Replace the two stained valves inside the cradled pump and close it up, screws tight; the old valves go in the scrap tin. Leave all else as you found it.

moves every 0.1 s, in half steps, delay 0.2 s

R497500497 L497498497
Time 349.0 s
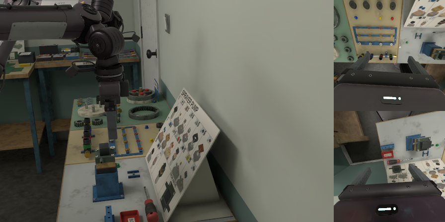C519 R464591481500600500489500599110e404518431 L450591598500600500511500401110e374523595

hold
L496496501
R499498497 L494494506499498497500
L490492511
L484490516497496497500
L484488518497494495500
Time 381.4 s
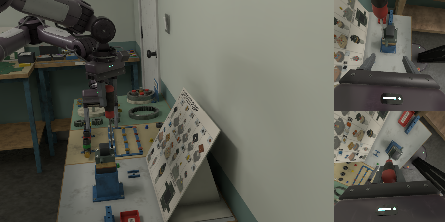C519 R455589528500600500436500423029e405503464 L445616545509582443401499483078e373545622

R499506496498382499500e500504506
R499506496498382499500e502504507
R499506496498382499500e503504505
R497506495501382498500e501502504
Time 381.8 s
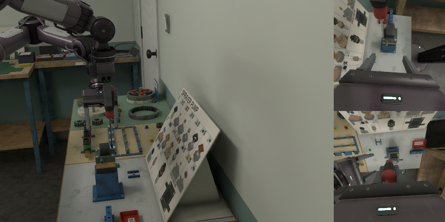C519 R454589528500600500529500404029e404502464 L445616545509582443401499483078e373545622

R497506495501384498500e501502504
R499506496499382497500e503504505
R499506497498382499500e504506508
R499506497498382499500e502504507
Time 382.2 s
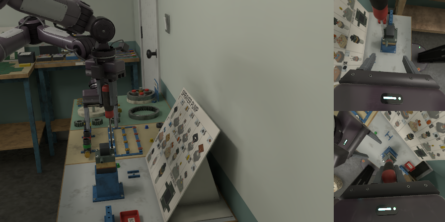C519 R454589528500600501587500450029e404502464 L445616545509582443401499483078e373545622

R497506495501382498500e501502504
R497506495501390498500e503504503
R499506496500430500500
R499506497500474500500
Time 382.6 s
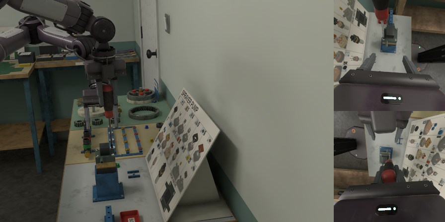C519 R454589528500600501594500535029e403501464 L445616545509582443401499483078e373545622

hold
hold
R497498497
R497492497500506500500
R499492497501546498500
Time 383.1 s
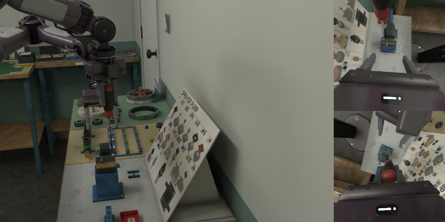C519 R454589528500600501579500561029e403501464 L445616545509582443401499483078e373545622

R499494497501590498500
R497498497500610500500
R497498497500616500500
R497498497500614500500
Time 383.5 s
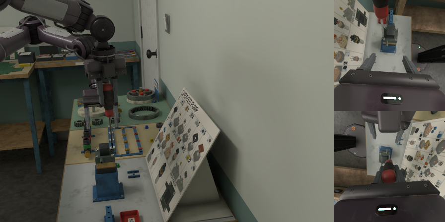C519 R455588528501600501592499540029e405502463 L445616545509582443401499483078e373545622

R499498497500614500500
R497500497500614500500
R497500497500614500500
R497498497500614500500e510514507
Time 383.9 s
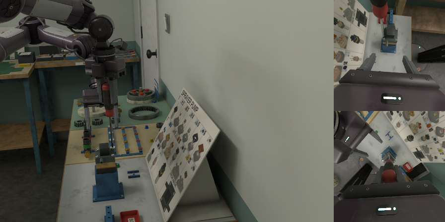C519 R455588528501600500584499446029e411507462 L445616545509582443401499483078e373545622

R497498497500614500500e499502508
R497498497501614498500e496498507
R497498497500616500500e497502510
R497498497500616500500e499504508
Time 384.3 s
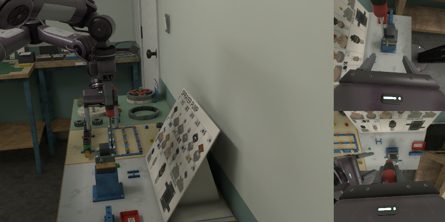C519 R455588528500600500524500403029e414510462 L445616545509582443401499483078e373544622

R497500497500616500500e500504506
R497500497500614500500e501504504
R497498497500614500500e501504504
R497498497500614500500e501504504
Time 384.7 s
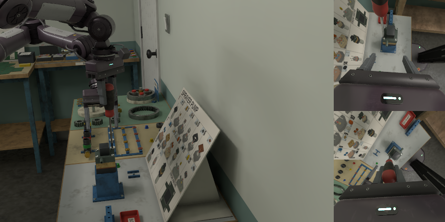C519 R454588528500600499433500426029e413510462 L445616545509582443401499483078e373545622

R497498497500616500500e501504504
R499498497500616500500e501504504
R499498497500614500500e501504504
R497500497500614500500e505508504
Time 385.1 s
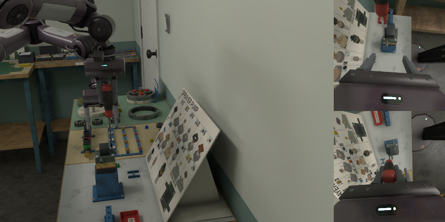C519 R454588528500600499400500504029e413510462 L445616545509582443401499483078e373544622

R497500497500608500500
R497506497502568501500
R497512497500516500500
R497508497500454500500
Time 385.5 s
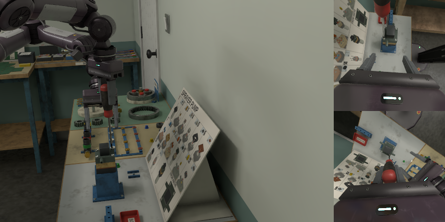C519 R454588528499600500437500578029e415511462 L445616545509582443401499483078e373544622

R497506497500406500500
R497506497500386500500
R497506497500384500500e473480512
R497506497500382500500
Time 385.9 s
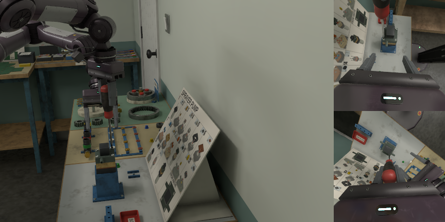C519 R454589528499600500427499568029e415511462 L445616545509582443401499483078e373544622

R497506497498382499500
R497506497499382497500
R497506495500382500500
R497506495500382500500
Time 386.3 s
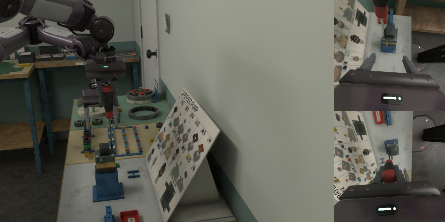C519 R454589528499600500402499478029e409506463 L445616545509582443401499483078e373545622

R497506495500382500500
R497506495498382499500e493498508
R497506497499382497500e502502507
R499506496498382499500e503504505
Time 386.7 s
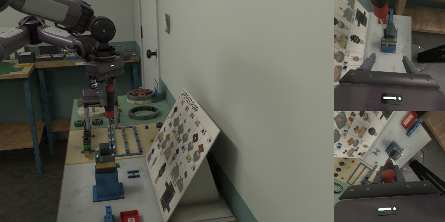C519 R454589528500600500445500417029e404502464 L445616545509582443401499483078e373545622

R499506496500382500500e501504504
R499506496500382500500e503504503
R497506495499382497500e505504504
R497506497501382498500e503504505
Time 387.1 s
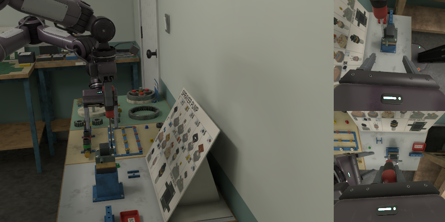C519 R454589528500600500538500408029e404502464 L445616545509582443401499483078e373545622

R499506496500382500500e503504505
R499506496498382499500e502504507
R497506497501382498500e501502504
R497506497501382498500e501504504
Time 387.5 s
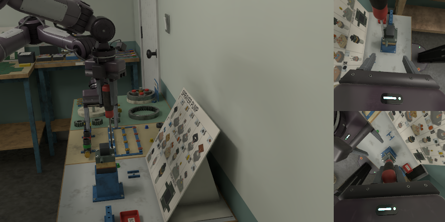C519 R454589528500600501596500471029e404502464 L445616545509582443401499483078e373545622

R497506495500390500500e504506506
R499498496500432500500
R499492497500482500500
R499492497501542498500
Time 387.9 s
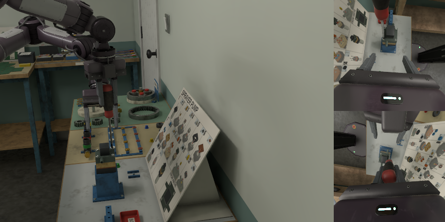C519 R454589528500600501590499544029e403501464 L445616545509582443401499483078e373545622

R497494497499590497500
R497496497500610500500
R497498497500614500500
R497500497500614500500
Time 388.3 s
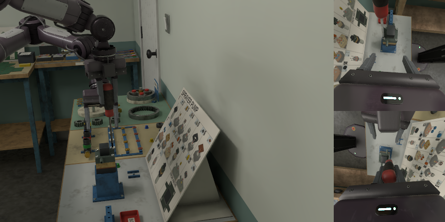C519 R455588528501600501592499540029e405502463 L445616545509582443401499483078e373545622

R499498497500614500500
R497498497500614500500
R497498497500614500500
R497498497500614500500e511514506
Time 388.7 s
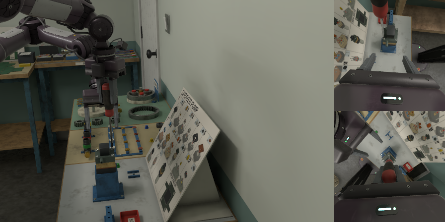C519 R455588528501600500584500446029e411507462 L445616545509582443401499483078e373545622

R497500497500614500500e499504508
R497500497500614500500e499502508
R497498497500614500500e501504509
R497498497500616500500e499504508
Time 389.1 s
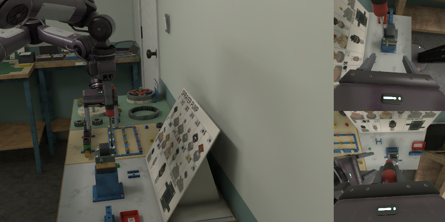C519 R455588528500600500513500401029e413510462 L445616545509582443401499483078e373545622

R497500497500616500500e499504508
R497498497500616500500e500502506
R497498497500614500500e498502508
R497498497500614500500e498502506
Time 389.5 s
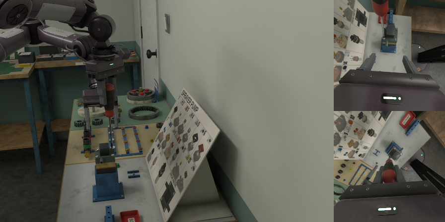C519 R454588528500600499433500426029e413510462 L445616545509582443401499483078e373545622

R499498497500616500500e500502506
R499498497500616500500e503504505
R497500497500616500500e503506505
R497498497500616500500e503506503
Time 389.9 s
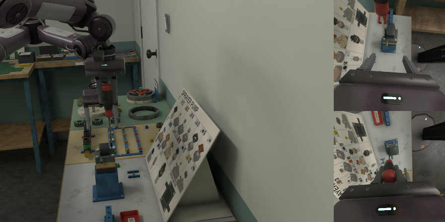C519 R454588528500600500400500504029e413509462 L445616545509582443401499483078e373544622

R497498497500606500500e501504504
R497498497500566500500
hold
R499498497501504498500
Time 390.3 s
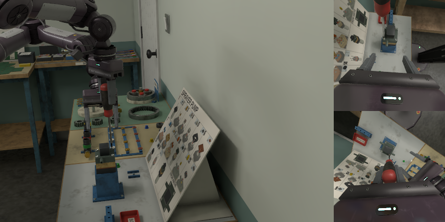C519 R454588528499600500437500578029e414510462 L445616545509582443401499483078e373545622

hold
hold
R497506497
R497512497500492500500
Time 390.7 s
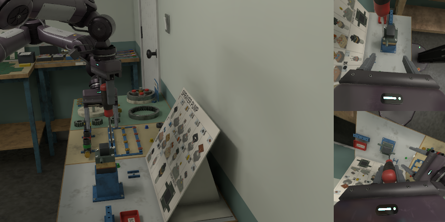C519 R455588528500600500446500584029e414510462 L445616545509582443401499483078e373545622

R497510497500452500500
R497506497500408500500e480484510
R497506497500388500500
R497506497498384499500
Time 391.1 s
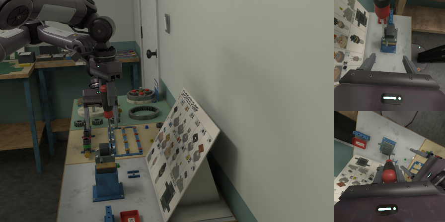C519 R454589528500600500440500580029e414510462 L445616545509582443401499483078e373545622

R497506497498384499500
R497506495500384500500e472480514
R497506495500382500500
R497506495498382499500e486492512
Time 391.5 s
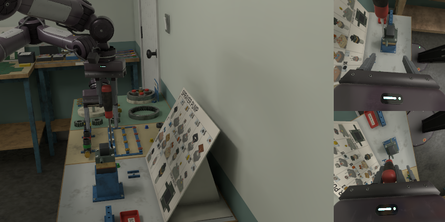C519 R454589528500600500401500510029e408505463 L445616545509582443401499483078e373545622

R497506497498382499500e496502511
R499506496498384499500e502506507
R497506495498384499500e501504504
R497506495500384500500e501504504
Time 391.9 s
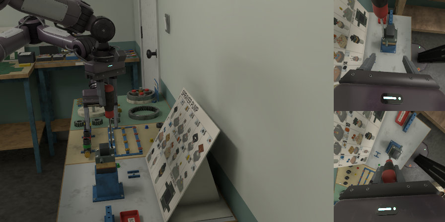C519 R454589528500600500437500423029e404502464 L445616545509582443401499483078e373544622

R499506496501384498500e503504505
R499506496499382497500e503504505
R499506496499384497500e504504506
R499506496498384499500e504506506
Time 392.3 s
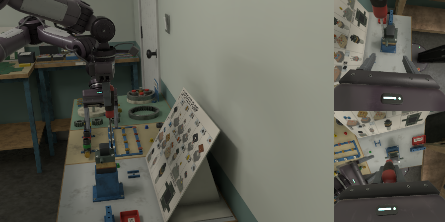C519 R454589528500600500507500400029e404502464 L445616545509582443401499483078e373545622

R499506496500384500500e503504505
R499506497501382498500e501502504
R497506497501382498500e501502504
R497506497499384497500e504504506
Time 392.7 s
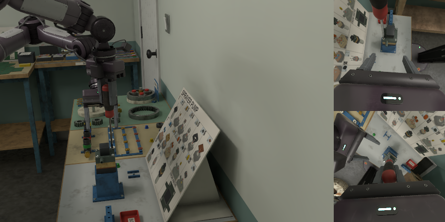C519 R454589528500600500587500450029e404502464 L445616545509582443401499483078e373545622

R499506497501384498500e507506504
R499506496500392500500e503506505
R499498496500432500500
R499492497500482500500e505504504
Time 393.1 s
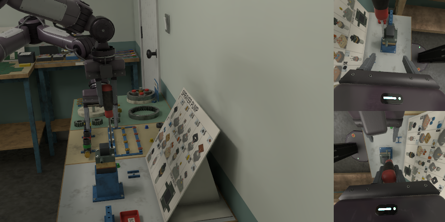C519 R454589528500600501594499535029e403501464 L445616545509582443401499483078e373544622

R499492497501542498500e517510499
R497494497501590498500
R495496496500612500500
R497498497500614500500
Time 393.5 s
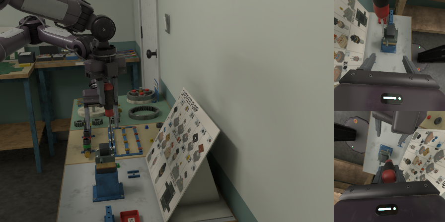C519 R455588528500600501587499549029e404502463 L445616545509582443401499483078e373544622

R499500497500614500500
R499498497500614500500
R497498497500614500500
R497500497500614500500e513516506
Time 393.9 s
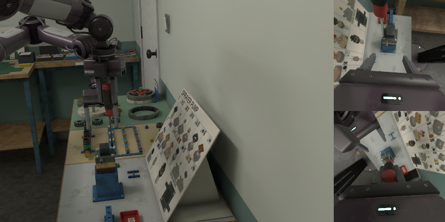C519 R455588528501600500594499466029e410506462 L445616545509582443401499483078e373545622

R497500497500614500500e501506509
R497498497500614500500e499504508
R497498497500616500500e502506507
R497498497500614500500e502506507
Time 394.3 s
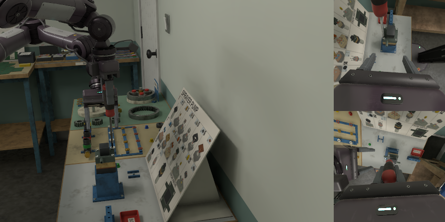C519 R455588528500600500535500406029e413509462 L445616545509582443401499483078e373545622

R497498497500614500500e499504508
R497498497500616500500e499502508
R497498497500614500500e500502506
R497500497500614500500e500504506
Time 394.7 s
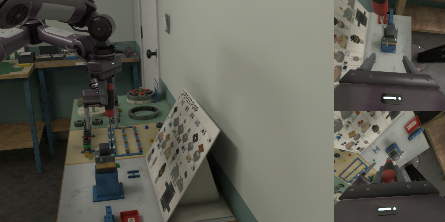C519 R454588528500600499460500408029e413510462 L445616545509582443401499483078e373545622

R499500497500616500500e500506506
R499498497500616500500e498502506
R497498497500614500500e501502504
R497498497500614500500e501504504
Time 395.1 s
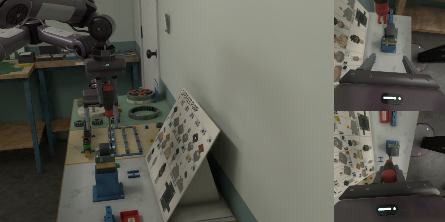C519 R454588528500600500402500482029e413510462 L445616545509582443401499483078e373545622

R497498497500616500500e505508504
R499500497500608500500
R499506497500566500500
R497512497500516500500
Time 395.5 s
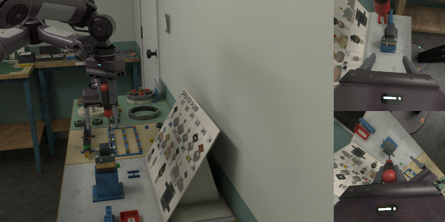C519 R454588528499600500417500555029e414510462 L445616545509582443401499483078e373545622

R497508497500456500500
R497506497500408500500
R497506497500386500500
R497506497500382500500e474478508
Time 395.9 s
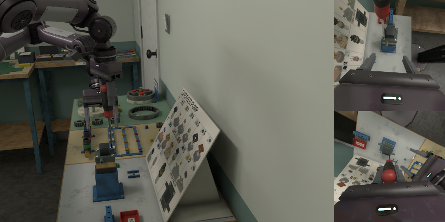C519 R455589528499600500434500575029e415511462 L445616545509582443401499483078e373544622

R497506497500382500500
R497506497501382498500
R497506497499382497500
R497506497498382499500
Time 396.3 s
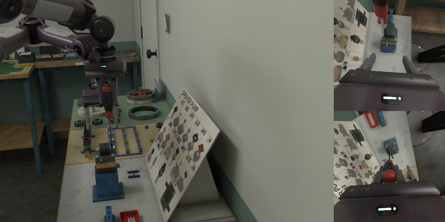C519 R455589528499600500400499499029e410506463 L445616545509582443401499483078e373545622

R497506495498382499500
R497506495500382500500
R497506495500382500500e494498506
R497506495499382497500e504506506
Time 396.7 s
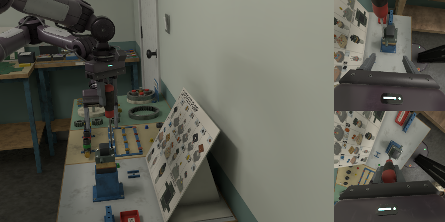C519 R454589528500600500428500430029e405502464 L445616545509582443401499483078e373545622

R497506495499384497500e504506506
R499506496500382500500e503504505
R499506496500382500500e503504505
R499506496501382498500e503504505
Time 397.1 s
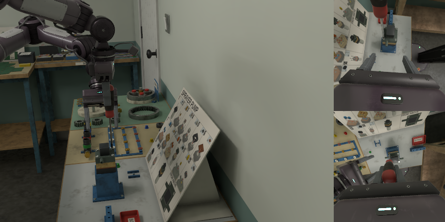C519 R454589528500600500518500402029e404502464 L445616545509582443401499483078e373545622

R497506497501382498500e503504503
R499506497499384497500e505504504
R499506497501382498500e504504506
R499506496500382500500e503504503
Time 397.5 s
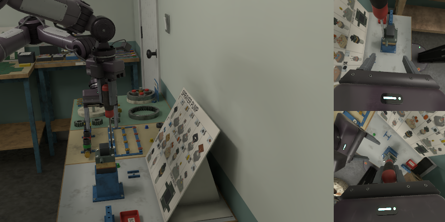C519 R454589528500600500587500451029e403501464 L445616545509582443401499483078e373545622

R499506496501382498500e503504503
R499506497501390498500e506504502
R499506497501430498500
hold
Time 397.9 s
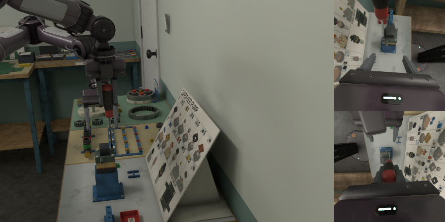C519 R454589528500600501594500535029e403501464 L445616545509582443401499483078e373545622

hold
hold
R499500497
R499492497500506500500
R499492497500546500500
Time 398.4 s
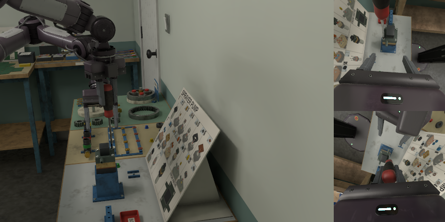C519 R454589528500600501579500561029e403501464 L445616545509582443401499483078e373544622

R497494497501590498500
R497498497501610498500
R497498497500614500500
R497498497500614500500
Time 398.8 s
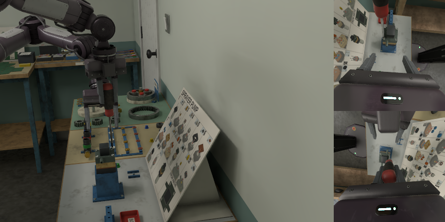C519 R455588528500600500595500530029e405502463 L445616545509582443401499483078e373544622

R497498497500614500500
R497500497500614500500
R497498497500614500500e519522506
R497498497500614500500e506512508
